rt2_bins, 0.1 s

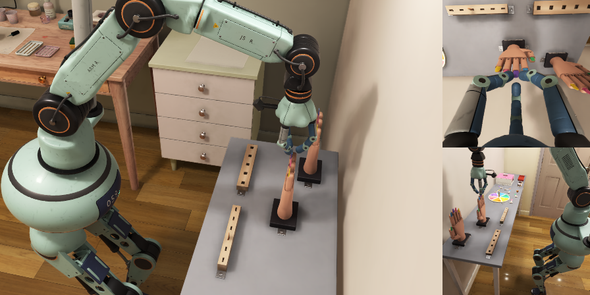R 559 56 248, 3 0 -100, 49 87 2, 13, tips 0 -14 146, 12 7 147, -14 8 146. Base. Camera 588 -789 938, -19 74 -64, 97 25 1

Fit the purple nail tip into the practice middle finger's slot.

0 128 128 128 128 128 128 231 128 128 128 128 128 128 128 128 128 128 128 128
